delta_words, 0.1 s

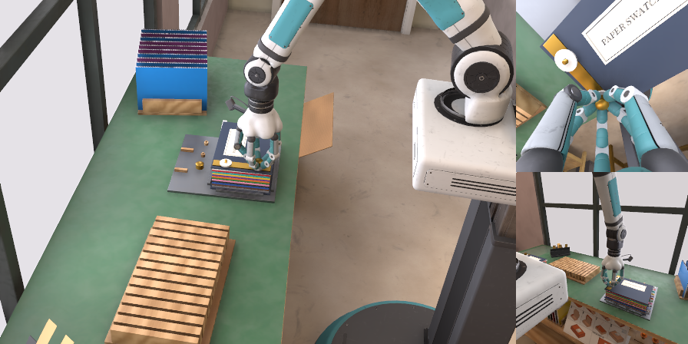R 58 977 1310, 3 100 -4, 99 -3 -13, 17, tips 0 -17 145, 16 -5 146, 10 13 146, -9 13 146, -16 -5 146. Base. Camera 1076, 4 61 79, 100 -6 0

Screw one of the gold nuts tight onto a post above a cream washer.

R down 1 ccw 12 tipleft 1 open 1t500499500i501500500m500501500r499501500l499500500 B500500500
